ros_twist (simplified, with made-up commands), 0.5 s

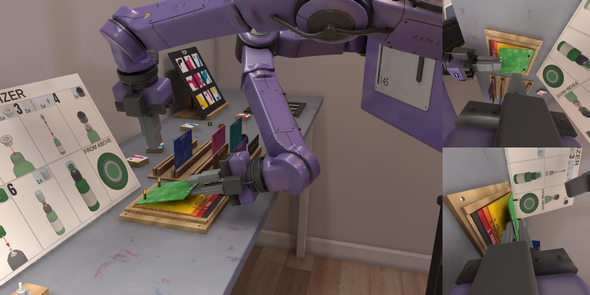R 516 -57 921, 87 -41 -27, 25 -12 96, 14. L 594 -35 1028, -13 -27 -96, 91 -42 0, 0. Base. Camera 553 752 1273, -11 -94 -32, -99 11 -1

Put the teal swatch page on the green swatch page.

right_twist: {linear: {x: -0.028, y: -0.159, z: 0.078}, angular: {x: 0.25, y: 0.51, z: 0.00}}
right_gripper: {position: 0.024}
left_twist: {linear: {x: 0.000, y: 0.000, z: 0.000}, angular: {x: 0.00, y: 0.00, z: 0.00}}
left_gripper: {position: 0.000}
cmd_vel: {linear: {x: 0.000, y: 0.000}, angular: {z: 0.000}}
